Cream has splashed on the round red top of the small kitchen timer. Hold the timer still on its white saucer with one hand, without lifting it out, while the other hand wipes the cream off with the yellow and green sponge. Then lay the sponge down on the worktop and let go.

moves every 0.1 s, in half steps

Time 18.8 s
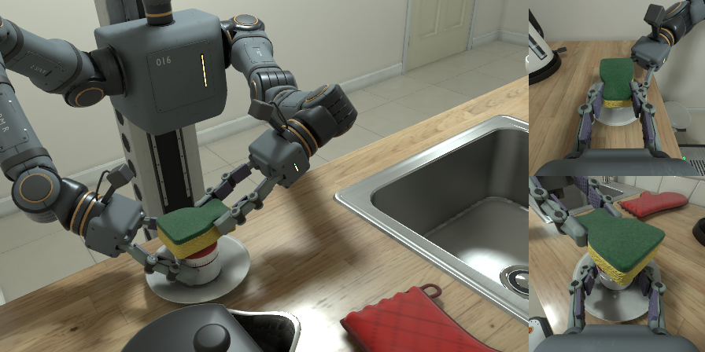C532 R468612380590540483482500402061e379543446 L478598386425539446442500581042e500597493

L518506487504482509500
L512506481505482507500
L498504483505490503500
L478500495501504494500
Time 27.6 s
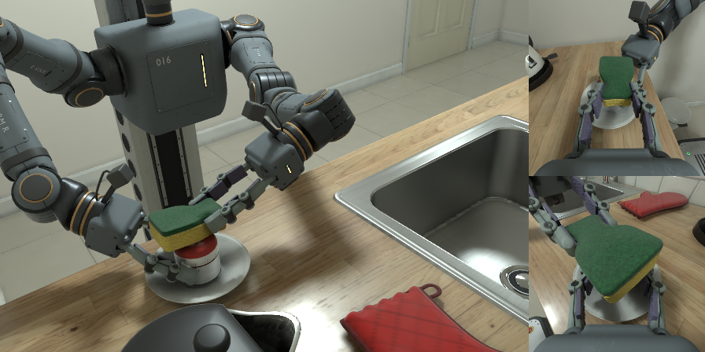C532 R468612380590540484482500402061e379543446 L476599389421537451449505586042e500598493

L532500494505482512500
L531498480510474512500
L525498470513472509500
L509498469512476502500
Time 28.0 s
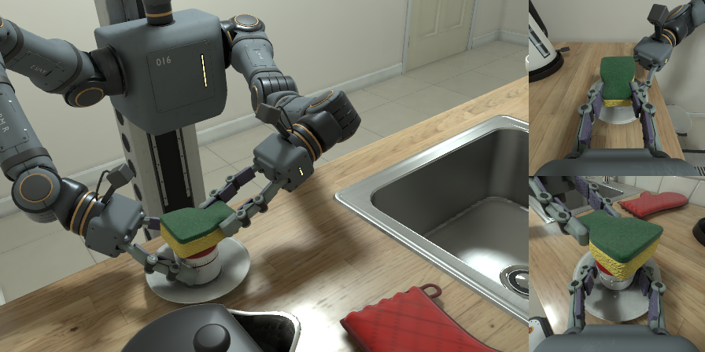C532 R468612380590540484482500402061e379543446 L480599386425535443439497579042e501600494

L492498476510486498500
L475498492502502492500
L465498511497516489500
L466500530490526488500
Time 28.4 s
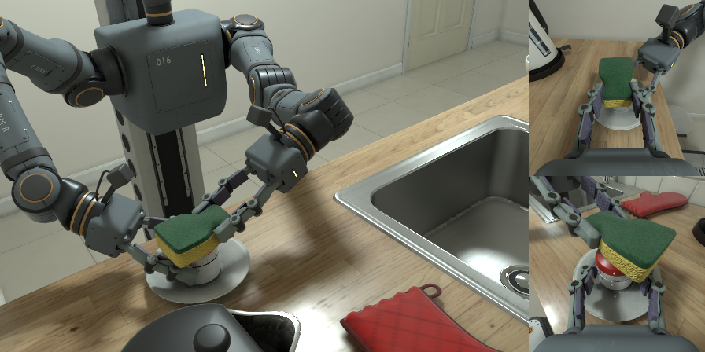C532 R468612380590540484482500402061e379543446 L477598384427539444439498579042e500595493

L476500542487530491500
L493502544488524496500
L509502534492514503500
L523500516498498508500
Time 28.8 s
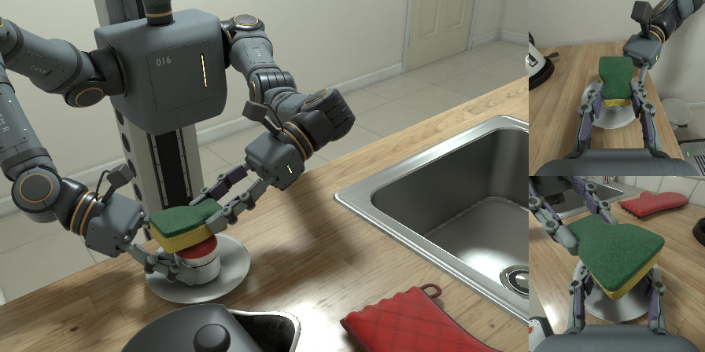C532 R468612380590540484482500402061e379543446 L476599389421537451448504585042e500598493

L530500498503484511500
L530498482508474511500
L524500472512472508500
L509498471512478504500
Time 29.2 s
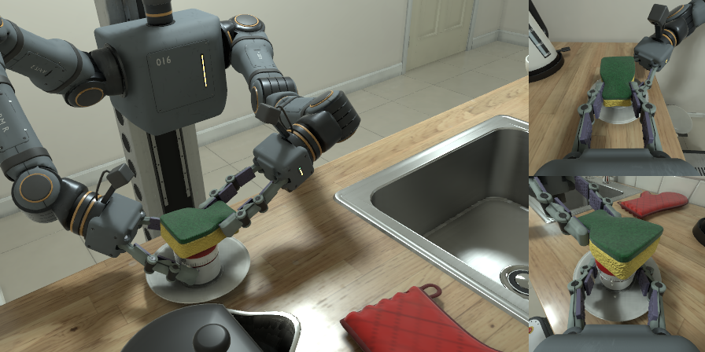C532 R468612380590540484482500402061e379543446 L480599386426535443439498579042e501601494

L492498476510488498500
L475496492504502493500
L466498509498516487500
L466500530490526488500
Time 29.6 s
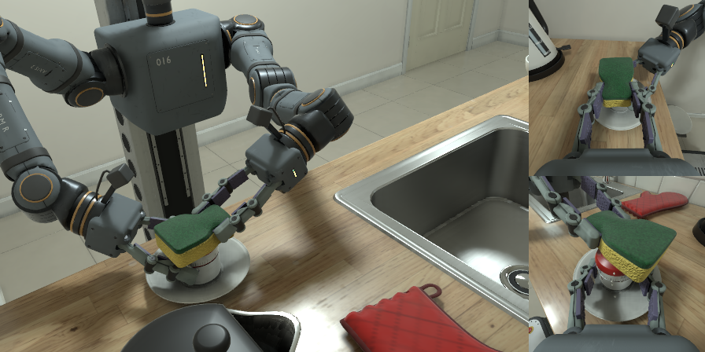C532 R468612380590540484482500402061e379543446 L477598384426539444439498579042e500595493

L476500542487530491500
L493502544488524496500
L511502535492512503500
L523500516498498508500
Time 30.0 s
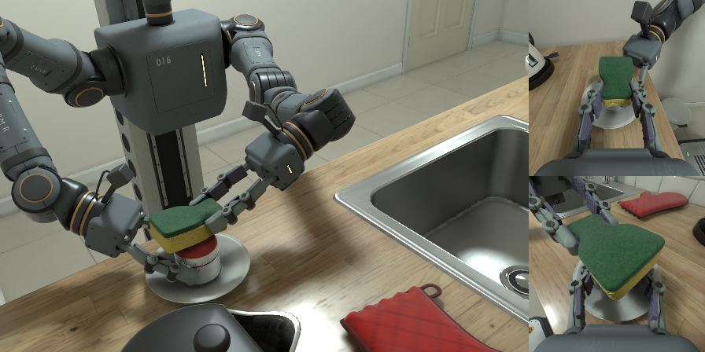C532 R468612380590540484482500402061e379543446 L476599389421537450448504585042e500597493

L530500498503484511500
L530498482511476510500
L524500472512472508500
L509498471512478504500
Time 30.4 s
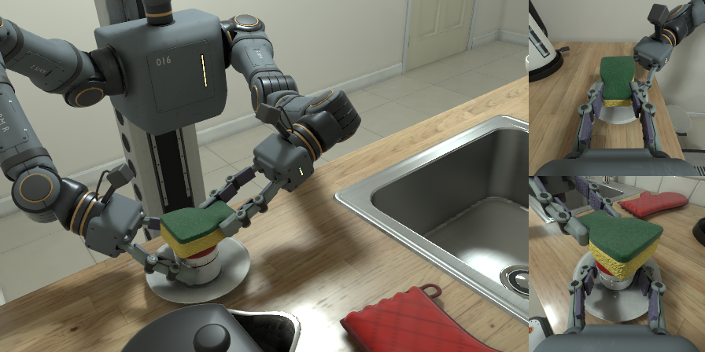C532 R468612380590540484482500402061e379543446 L480599386425535444439497579042e501600494

L492498476508486497500
L475496492502502492500
L466498509497516489500
L466500530490526488500
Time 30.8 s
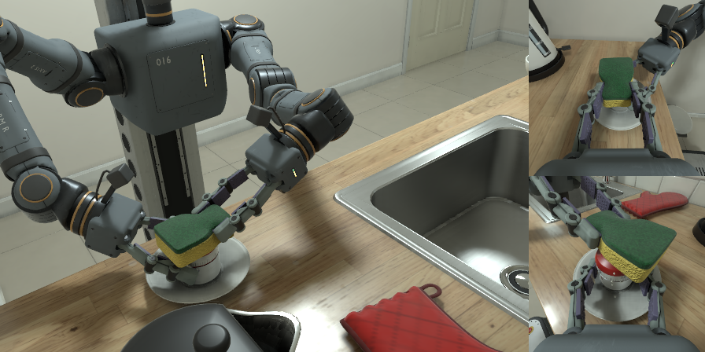C532 R468612380590540484482500402061e379543446 L477598384426539444439498579042e500595493

L476500542487530491500
L493502544488524496500
L509502534492512503500
L523500516499498506500
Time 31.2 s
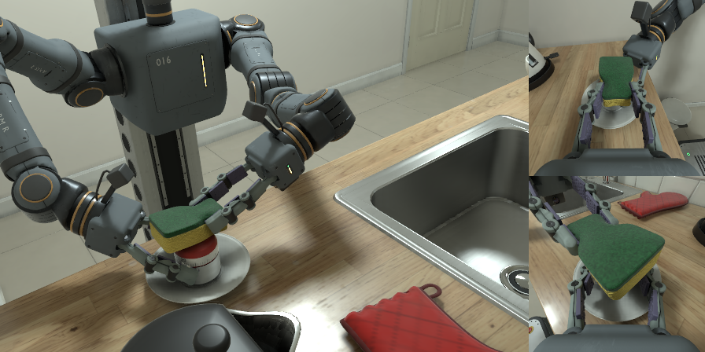C532 R468612380590540484482500402061e379543446 L476599389421537450448504585042e500598493

L530500498503484511500
L530498482511476510500
L524500472513472509500
L509498471512478504500
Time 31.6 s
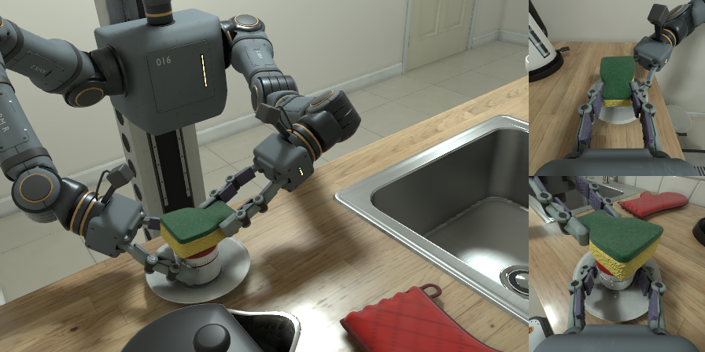C532 R468612380590540484482500402061e379543446 L480599386425536444439497579042e501600494

L492498476508486497500
L475498492502502492500
L466498509497516489500
L466500530490526488500
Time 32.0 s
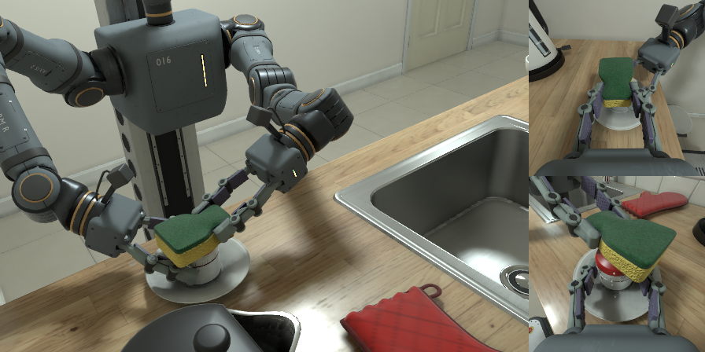C532 R468612380590540484482500402061e379543446 L477598384426539444439498579042e500595493

L476500542487530491500
L493502544488524496500
L509502534492514503500
L523500516498498508500
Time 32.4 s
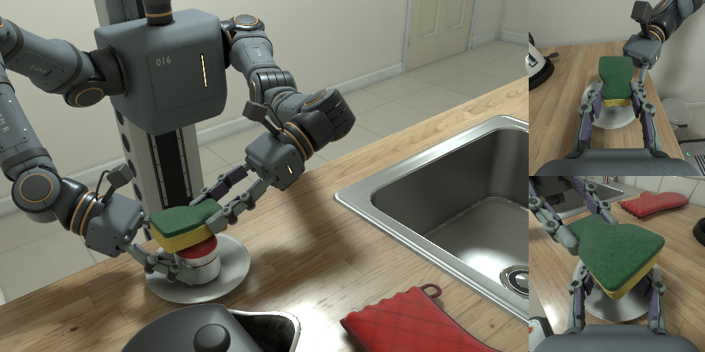C532 R468612381590540484482500402061e379543446 L476599388421537451448504585042e500597493

L530500500503484511500
L530498482511474510500
L524500472513472509500
L509498469512478504500
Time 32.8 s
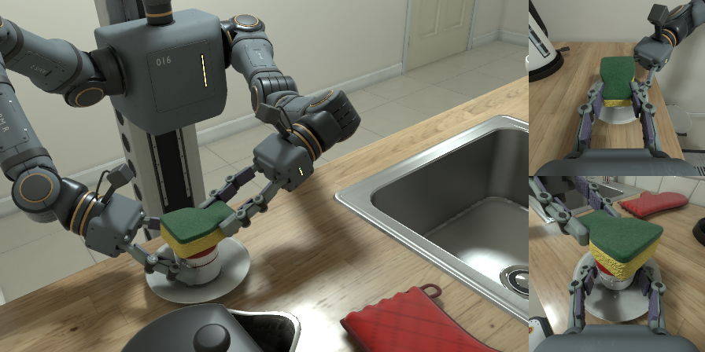C532 R468612381590540484482500402061e379543446 L480599386425535443439497579042e501600494

L492498476508488497500
L475496492502502492500
L465498511497516489500
L466500530490526488500
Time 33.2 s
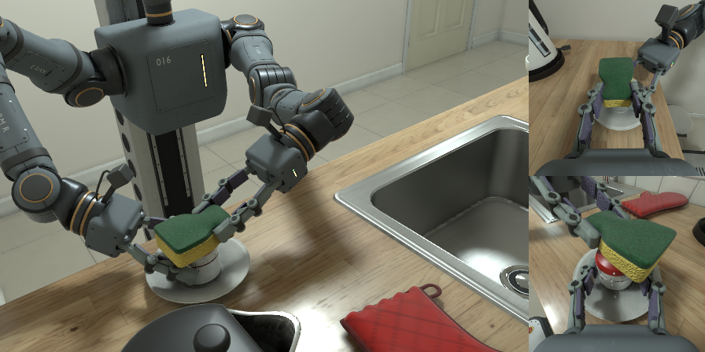C532 R468612380590540484482500402061e379543446 L477598384426539445439498579042e500595493

L476500542487530491500
L493502544488524496500
L509502534492512503500
L523500516499496506500
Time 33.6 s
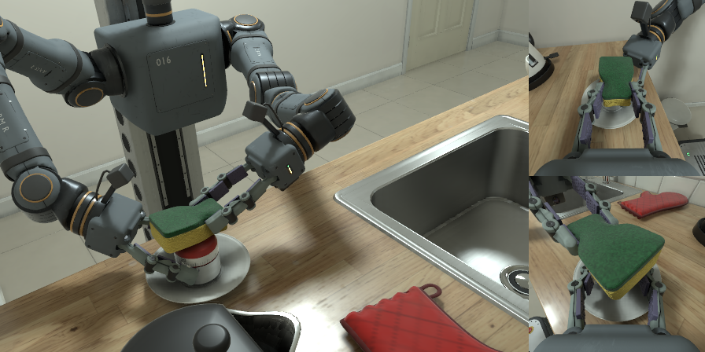C532 R468612381590540484482500402061e379543446 L476599389421537450448504585042e500597493

L530500498504484509500
L530498482511476510500
L524498472512472508500
L509500471512478504500
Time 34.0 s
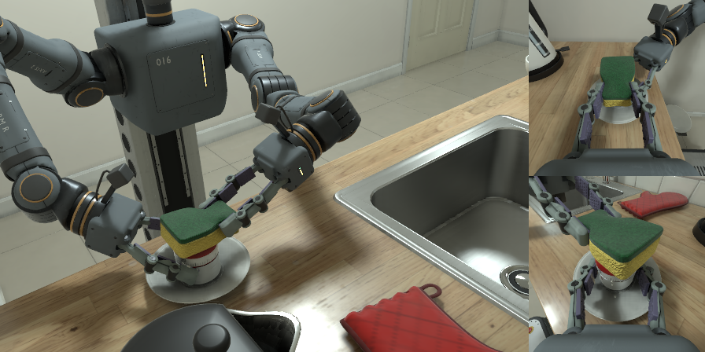C532 R468612381590540484482500402061e379543446 L480599386426536443439497579042e501600494

L492498476508486497500
L475498492504502493500
L466498509497516489500
L466500530490526488500
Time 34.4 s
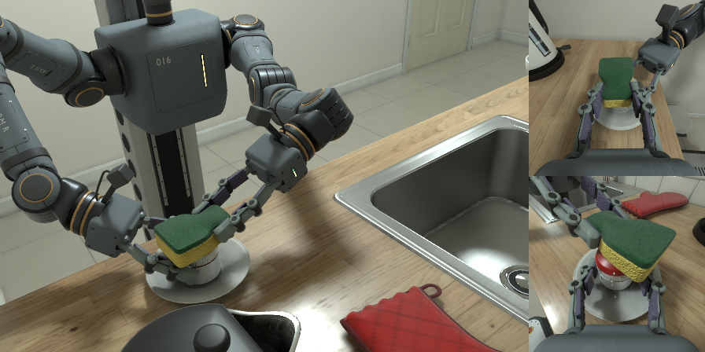C532 R468612380590540484482500402061e379543446 L477598384427539444439498579042e500595493

L476500542487530491500
L493502544488524496500
L508502536492514503500
L523500516498498508500
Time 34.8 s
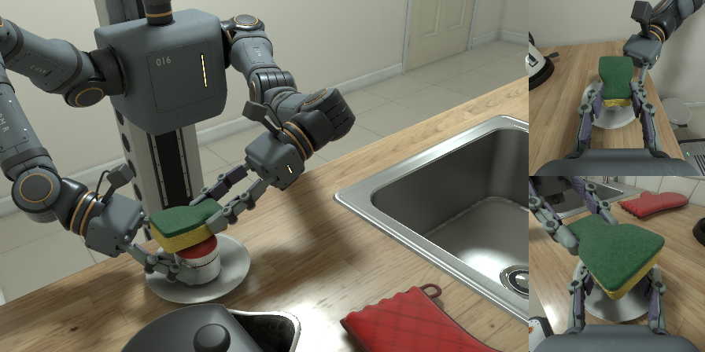C532 R468612381590540484482500402061e379543446 L476599389422537451448504585042e500597493

L530500498503484511500
L530498482510474512500
L524500472512472508500
L509498471512478504500
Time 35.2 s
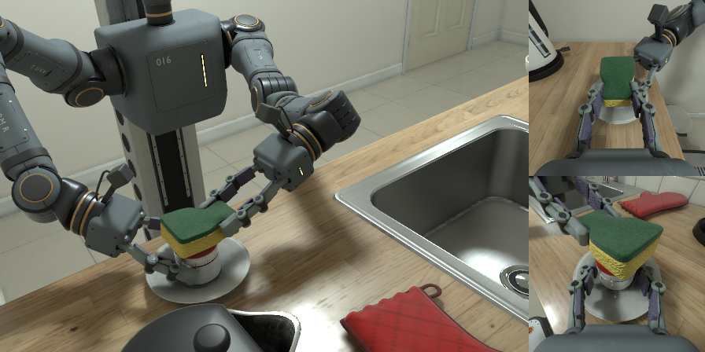C532 R468612381590540484482500402061e379543446 L480599386426535443439497579042e501601494

L493498474510486498500
hold
L490500493
hold
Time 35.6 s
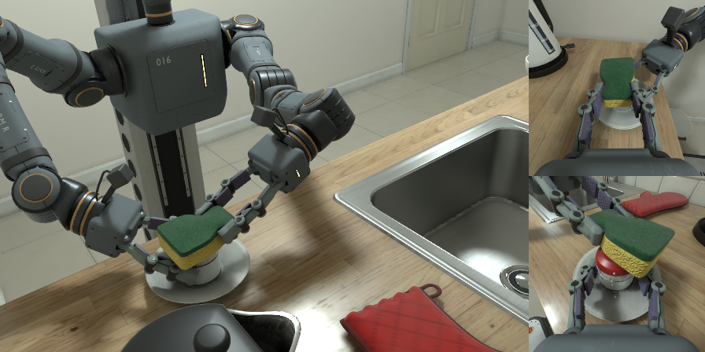C532 R468612380590540484482500402061e379543446 L479599382428538441435495576042e500596493

hold
L498500504
hold
L497500505499502497500
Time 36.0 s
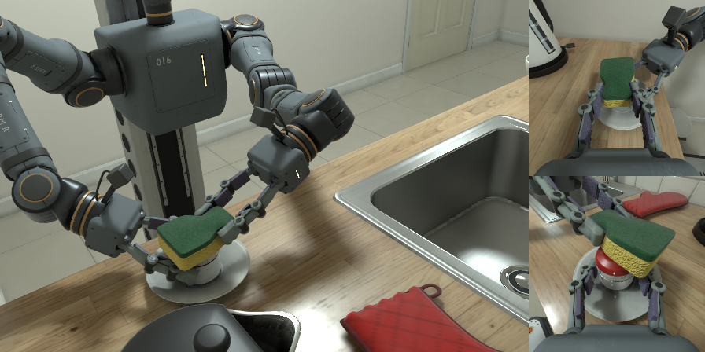C532 R468612380590540484482500402061e379543446 L479599382428538441435495576042e500596493

L485498512497510494500
L473498522494520490500
L471498534489528490500
L475496543487530491500
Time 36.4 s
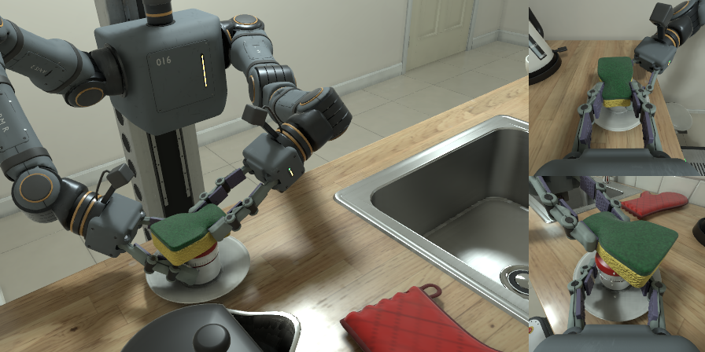C532 R468612380590540484482500402061e379543446 L476598385425539447442500582042e500594493

L493474539488522496500
L516450531493510501500
L548432525495494506500
L577428529495482509500
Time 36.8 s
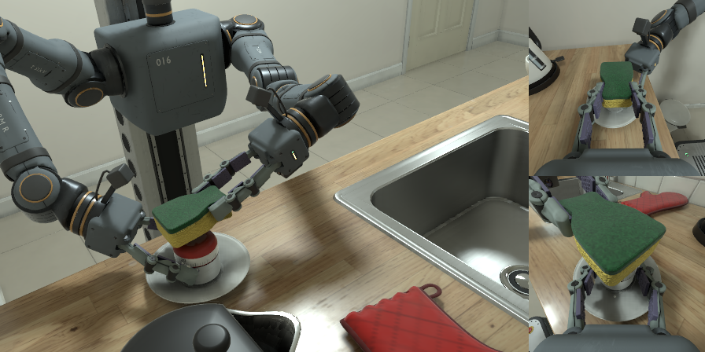C532 R468612380590540484482500402061e379543446 L479592389423537448446504584042e501595493

L601448544496472512500
L609472554496468512500
L583490548497474510500
L548498534
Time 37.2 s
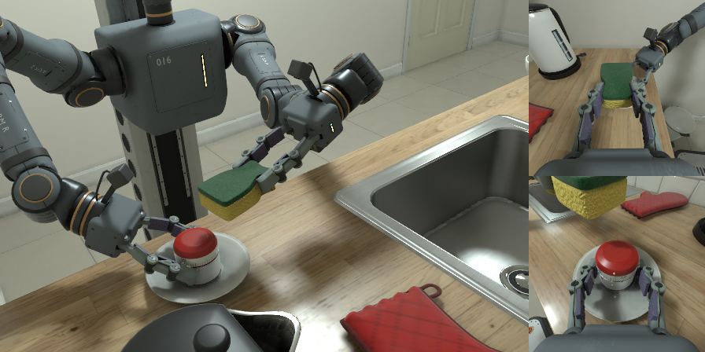C532 R468612380590540484482500402061e379543446 L494587395430532437434502575042e506607497

hold
hold
hold
hold
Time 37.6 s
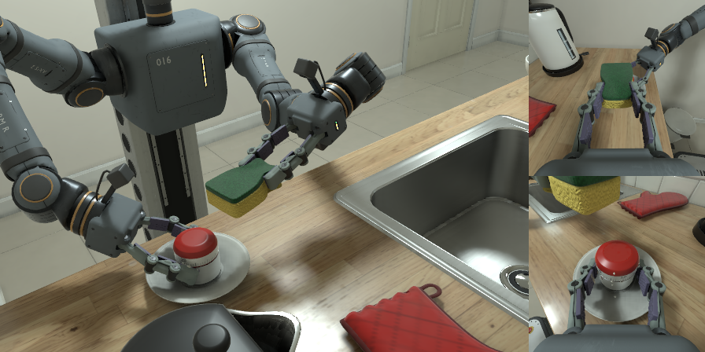C532 R468612380590540484482500402061e379543446 L495587396430531435432502574042e506610498

hold
hold
hold
hold
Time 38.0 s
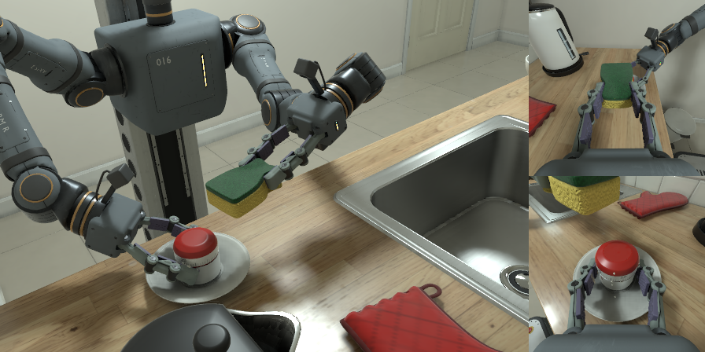C532 R468612380590540484482500402061e379543446 L495587396430531435432502574042e506610498

hold
hold
hold
hold
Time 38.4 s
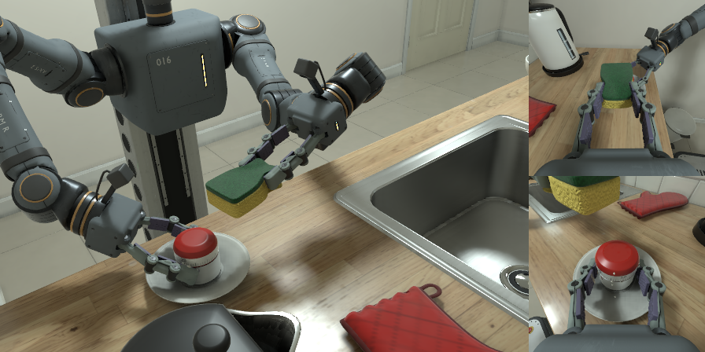C532 R468612380590540484482500402061e379543446 L495587396430531435432502574042e506610498

L495498502496506495500
L484500496492512494500
L459504488486520488500
L435510478482524486500
